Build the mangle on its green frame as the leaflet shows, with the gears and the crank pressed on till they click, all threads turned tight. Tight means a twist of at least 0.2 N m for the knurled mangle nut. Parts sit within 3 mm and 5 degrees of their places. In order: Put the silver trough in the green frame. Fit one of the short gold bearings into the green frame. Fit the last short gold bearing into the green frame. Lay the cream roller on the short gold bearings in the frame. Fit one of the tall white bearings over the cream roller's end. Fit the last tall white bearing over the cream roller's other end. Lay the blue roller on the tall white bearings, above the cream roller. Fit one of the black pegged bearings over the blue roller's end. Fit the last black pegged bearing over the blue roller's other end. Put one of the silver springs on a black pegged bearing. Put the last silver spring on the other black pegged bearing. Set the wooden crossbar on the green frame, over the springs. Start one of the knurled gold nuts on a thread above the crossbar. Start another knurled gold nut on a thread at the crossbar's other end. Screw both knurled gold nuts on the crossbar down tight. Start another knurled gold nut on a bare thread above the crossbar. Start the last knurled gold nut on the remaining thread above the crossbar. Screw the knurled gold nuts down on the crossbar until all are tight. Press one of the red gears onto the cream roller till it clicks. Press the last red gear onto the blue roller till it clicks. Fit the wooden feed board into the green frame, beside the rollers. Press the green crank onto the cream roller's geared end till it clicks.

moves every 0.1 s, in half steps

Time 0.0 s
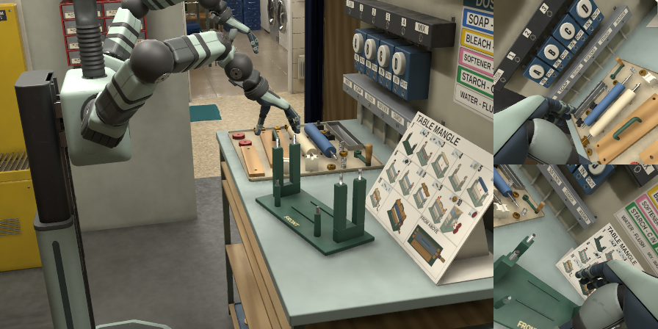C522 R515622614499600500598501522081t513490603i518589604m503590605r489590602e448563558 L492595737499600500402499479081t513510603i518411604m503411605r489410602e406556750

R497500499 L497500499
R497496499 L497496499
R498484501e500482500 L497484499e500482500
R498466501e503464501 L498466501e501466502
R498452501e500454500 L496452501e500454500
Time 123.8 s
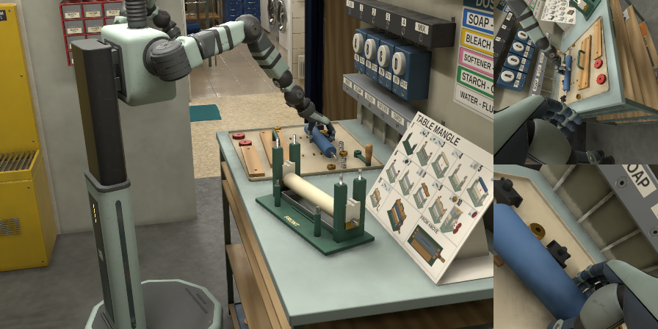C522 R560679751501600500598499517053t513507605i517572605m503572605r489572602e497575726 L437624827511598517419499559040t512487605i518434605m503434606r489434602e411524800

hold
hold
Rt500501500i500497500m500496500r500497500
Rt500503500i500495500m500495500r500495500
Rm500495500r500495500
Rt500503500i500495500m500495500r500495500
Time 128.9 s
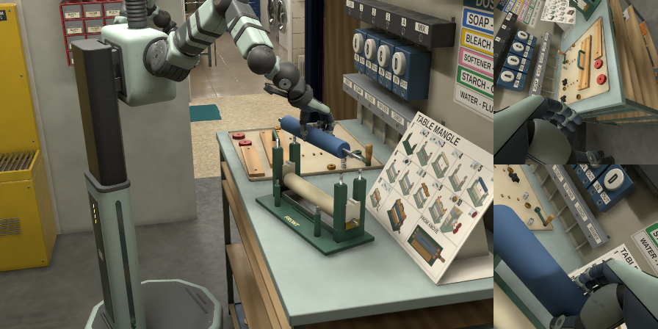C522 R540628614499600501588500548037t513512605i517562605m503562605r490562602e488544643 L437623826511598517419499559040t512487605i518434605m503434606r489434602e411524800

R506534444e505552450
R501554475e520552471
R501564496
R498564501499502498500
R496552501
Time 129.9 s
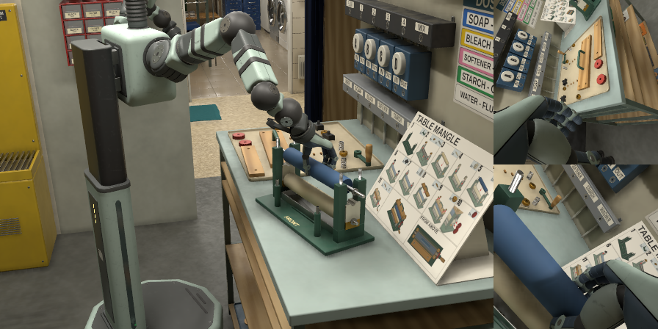C522 R541648608500600501588500548037t513512605i517561605m503562605r490562602e492560633 L437624826511598517419499559040t512487605i518434605m503434606r489434602e411524800

hold
hold
R497494503
R497492505
hold
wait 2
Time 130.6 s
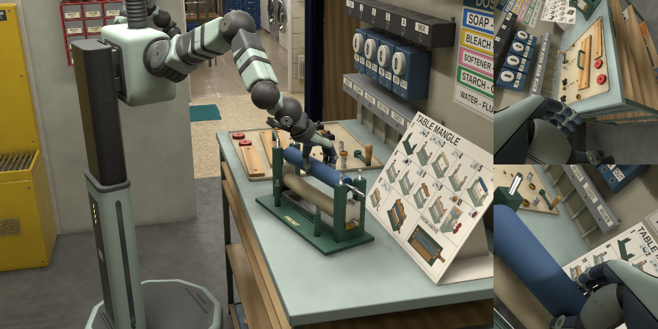C522 R541647609500600501588500548037t513512605i517561605m503562605r490562602e492559633 L437624826511598517419499559040t512487605i518434605m503434606r489434602e411524800

R496504501
R497510503503500501500
R497514503
R498516501500500500500
R496520501
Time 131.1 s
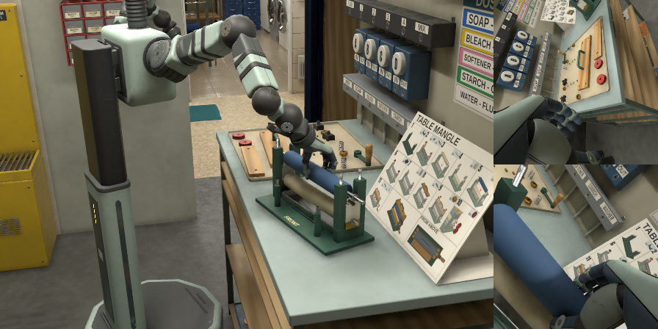C522 R541652609499600502588500548037t513512605i517561605m503562605r490562602e492562632 L437623826511598517419499559040t512487605i518434605m503434606r489434602e411524800

R496520501
R496518501
R496514501
hold
R498498501
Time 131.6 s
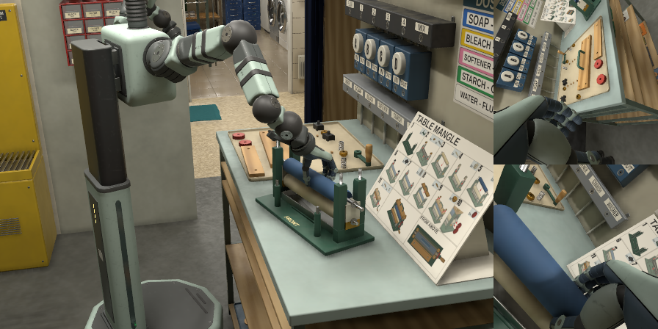C522 R541656609499600502588500548037t513512605i517561605m503562605r490562602e493565631 L437623826511598517419499559040t512487605i518434605m503434606r489434602e411524800

hold
R496496501
R496500501t500525494i501487497m500492498r500497499
Rt500509499i500495499m500497499r500499500
Rt500499500i499500500m500501500r500501500
Ri499501500
Ri500501500m500501500r500501500
R496500501t500500499i500501500m500501500r500501500
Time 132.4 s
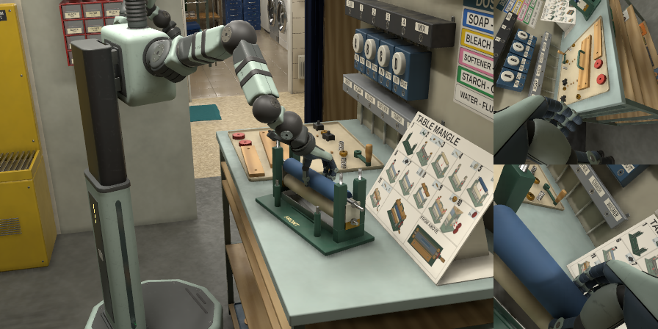C522 R541656609499600502588500548041t513509605i517563605m503563605r490563602e493565631 L437624827511598517419499559040t512487605i518434605m503434606r489434602e411524800

Rt500498500i500503500m500503500r500503500
Rt500495500i500507500m500506500r500506500
Rt500494500i501510500m500509500r500509500
Rt500496500r500508500
Rt500499500i501504500
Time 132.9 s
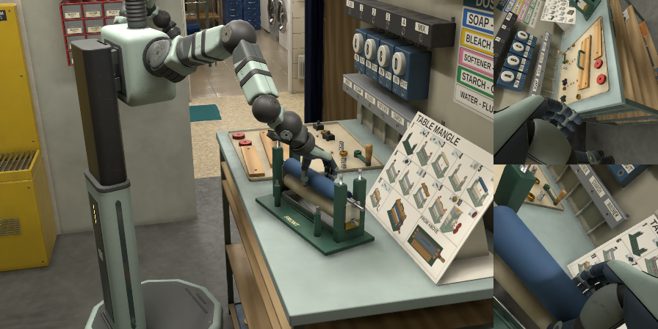C522 R541656609499600502588500548056t513504604i517573605m503572606r489572602e493565631 L437624827511598517419499559040t512487605i518434605m503434606r489434602e411524800

hold
R498496501t500501500 L501502502
R498478501 L513502507500494500500
R498454501 L527502513500486500500
R498432501 L544500520501478497500
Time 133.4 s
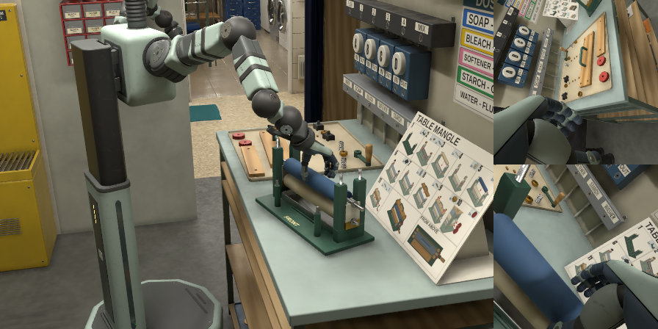C522 R541651609499600502588500548056t512505604i518574605m503573606r489574602e492562632 L440624828510598517417499555040t512487605i518434605m503434606r489434602e412524800

R498418507 L555500523501472497500
R494420535497500499500 L562502523501470497500
R492434568497502499500 L563502520501468497500
R490454595496502499500 L557502516501470497500
R489472606495502497500 L550500512501472497500
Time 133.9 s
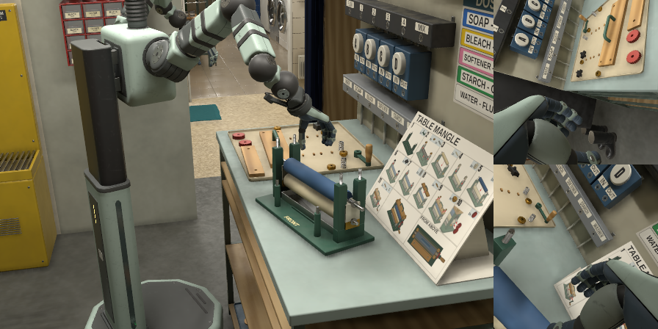C522 R540633622500600500588500547056t512505604i518574605m503573606r489574602e493545648 L456624833505598521405499530040t512487605i518434605m503434606r489434602e421526796

R488482610495502497500 L538500507501478497500
R488486610495502497500 L526500502499484498500
R486486611495502497500 L511502501
R486484611495502497500
R486484611496502499500 L496502501502500499500
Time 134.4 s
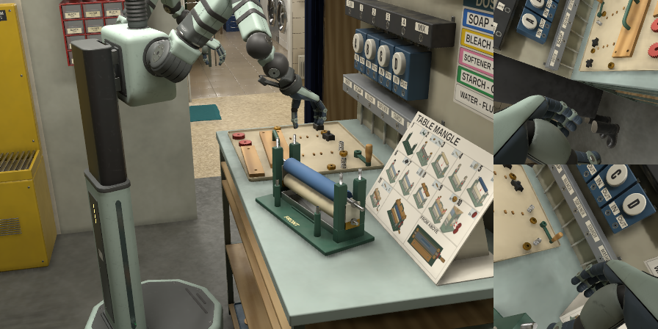C522 R538628651503600494589500545056t512505604i518574605m503573606r489574602e492534677 L462624834503598521402499518040t512487605i518434605m503434606r489434602e424527792

R486484611496502499500
R488484609495502497500 L497500499
R490486602497502497500
R489488581497502499500
R492492557497502499500
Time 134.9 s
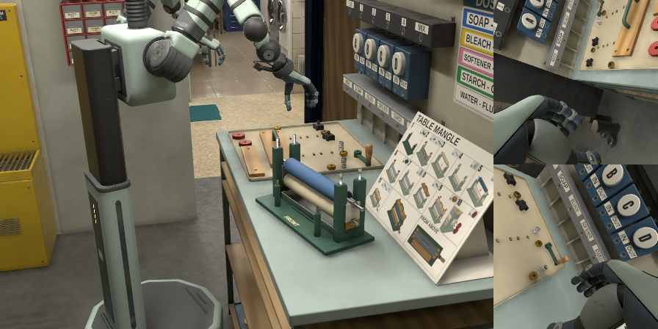C522 R535624678505599490590500543056t512505604i518574605m503573606r489574602e481531705 L462624835504597522402499518040t512487605i518434605m503434606r489434602e425527792

R496496528
R499500509
hold
hold
hold
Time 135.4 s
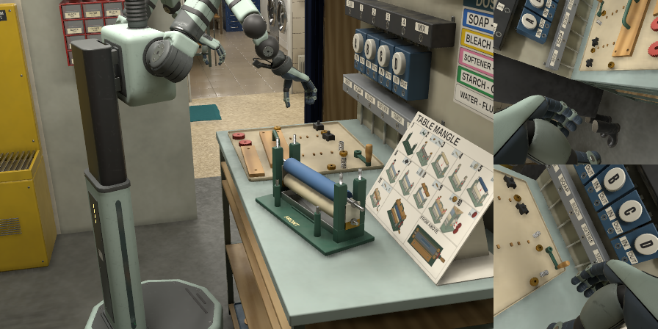C522 R535624682505599489591500542056t512505604i518574605m503573606r489574602e479532709 L462624834504597522402499518040t512487605i518434605m503434606r489434602e424527792

hold
R499502496 L496502499
L496500499
hold
hold
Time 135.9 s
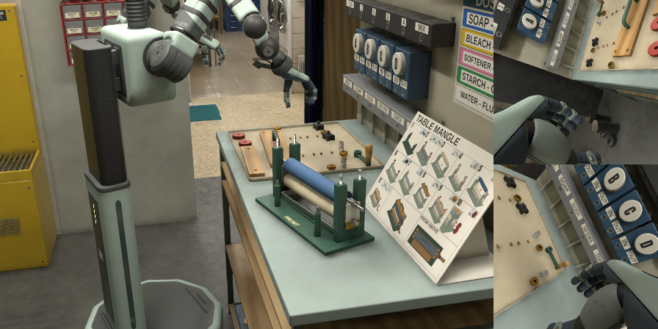C522 R535624682505599489591500542056t512505604i518574605m503573606r489574602e479532709 L461624835504598522402499518040t512487605i518434605m503434606r489434602e424527792

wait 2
Rt500497500i499504500m501490497r500494499
Rt500491500i497510500m501474485r500477492 L497502499
Rt500487499i495513499m501468469r502462472
Rt500488499i496510498m501475466r502467460
Rm501488475r502483467
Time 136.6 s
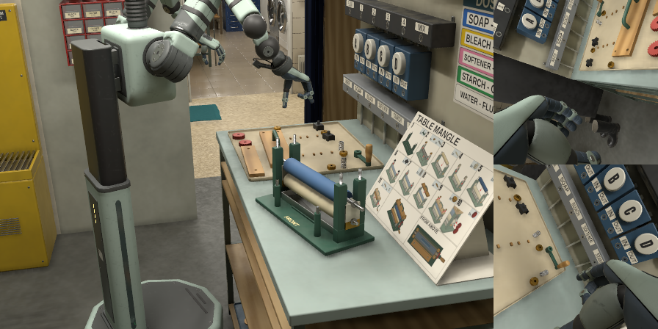C522 R535624682505599489591500542059t512491604i513587604m504538572r491534569e479532709 L461624835504597522402499518040t512487605i518434605m503434606r489434602e424527792

Rm500497489r501496483
Rm501498494r500499494
Rm501500496r500500495
Rr500501496
B502507500
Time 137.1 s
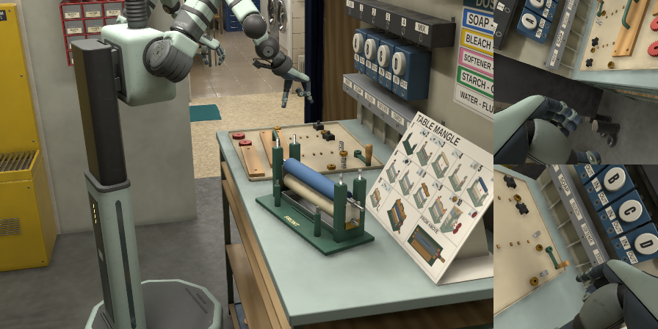C522 R535624682505599489591500542059t512490603i513585605m506537563r492533556e479532709 L461624835504598522402499518040t512487605i518434605m503434606r489434602e424527792

B506520501
B510534501
B513543502
B513544502
B511536502
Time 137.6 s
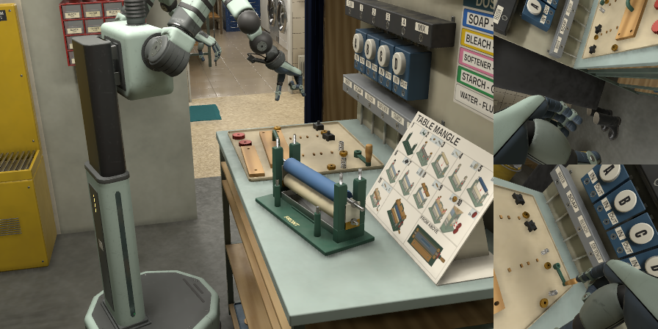C522 R530623704505599489590500543059t512490603i513585605m506537563r492534556e475532727 L456624856503598521402500518040t512487605i518434605m503434606r489434602e420527810

B506522501
hold
hold
hold
hold
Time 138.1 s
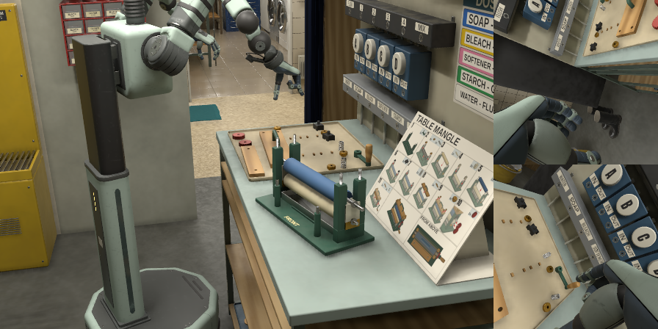C522 R530624705505599490590500543059t512490603i513585605m506537563r492534556e474532732 L455623857503597522402499518040t512487605i518434605m503434606r489434602e418527815

hold
hold
hold
hold
hold
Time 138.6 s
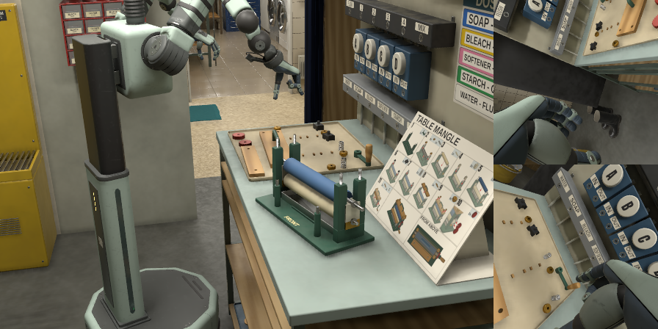C522 R530624706505599489590500543059t512490603i513585605m506537563r492534556e474532732 L455624858503597522402499518040t512487605i518434605m503434606r489434602e418527815

hold
hold
hold
hold
R511510515t500506501i500498500
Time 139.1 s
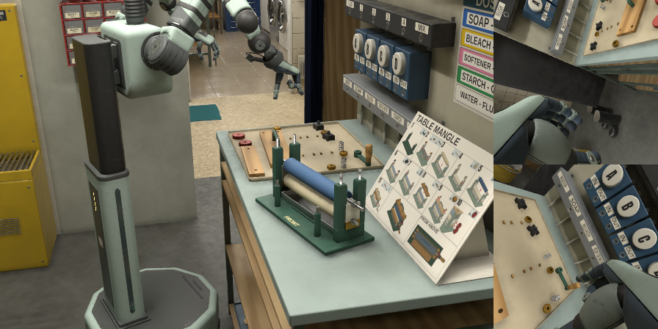C522 R530624706505599490590500543058t512490603i513585605m506537563r492534556e474532732 L455624858503597522402499518040t512487605i518434605m503434606r489434602e418527815

R524522537497502499500t500510501i500495500
R537532558495502497500t500512501i500492500e501524537
R545538572495502497500t500511500i500493499e499514523
R551542576495502497500t500511500e502512514
R552542578495502497500t500511500i500495499e512516511
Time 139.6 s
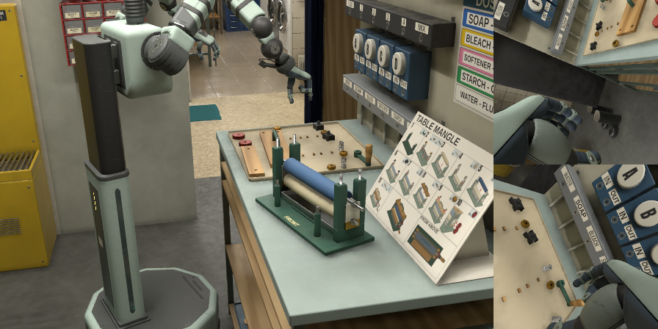C522 R542633723506599485591501541036t512507604i513573605m506537563r492534556e474537739 L455624858503598522402499518040t512487605i518434605m503434606r489434602e418527815

R552542580495502497500t500512500i500493500e519518507
R554542580494502495500t500510500i500490500e526524504
R554544580494502495500t500509500i500489500e531534507
R554542580495502497500t500508500i500489500e533544513
R552542578495502497500t500500499i500497500
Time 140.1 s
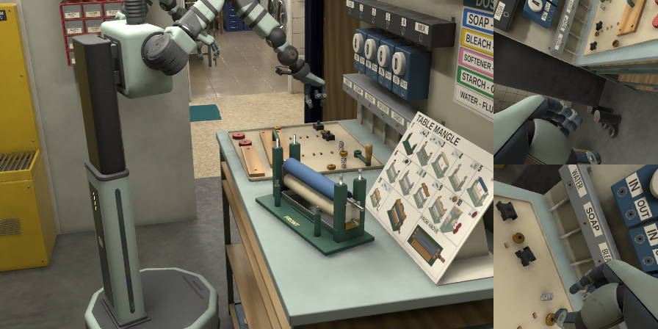C522 R557644745508598480592501540014t513521605i513559606m506537563r492534556e482544741 L455624858503597522402499518040t512487605i518434605m503434606r489434602e418527815

R552542578495502497500t501506499i501493499m500500498r500500498
R551542576497502497500t500501500i500497500m499500500r500500499
R547540571497502497500t500502501r500500501
R539532557497502497500t500501500i500498500m500500501r500500501
R525522540497502497500t500506499i500492498m500500499r500500499
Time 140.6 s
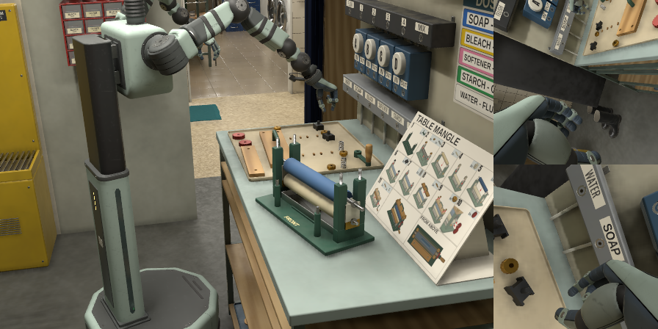C522 R569654763509597476593500537010t513523604i513555605m505537562r492534555e488562748 L455624858503598522402499518040t512487605i518434605m503434606r489434602e418527815

R512510519t500501500i500498500m501500500r500501500
R502504506i499502500m500500501r500500501
Rm500500501r500500501
hold
R499504498
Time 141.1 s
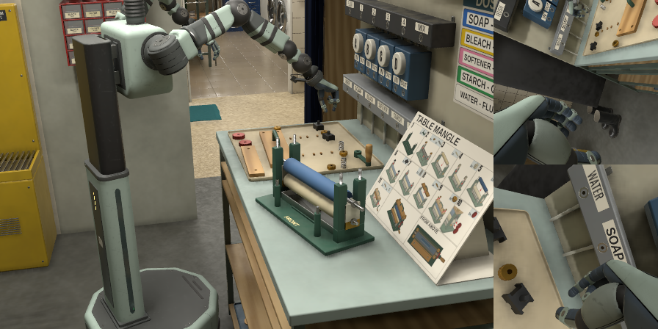C522 R570655765510597476593500537009t513524605i513555605m505537563r492534556e489565749 L455624858503597522402499518040t512487605i518434605m503434606r489434602e418527815

R501520502
R499540504
R498562507
R499574509
R498572507
